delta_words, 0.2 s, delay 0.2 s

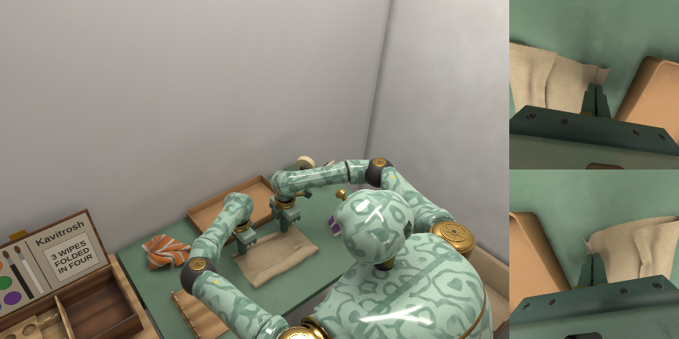R 64 1065 967, -1 100 0, 58 0 -81, 2. L -80 1066 873, 1 100 0, -58 0 81, 2. Base. Camera 1087, -2 64 77, 100 4 0

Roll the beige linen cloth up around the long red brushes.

R right 8 up 27 near 10 tipaway 0 close 2 L right 6 up 26 near 10 tipaway 0 close 2 B500500500
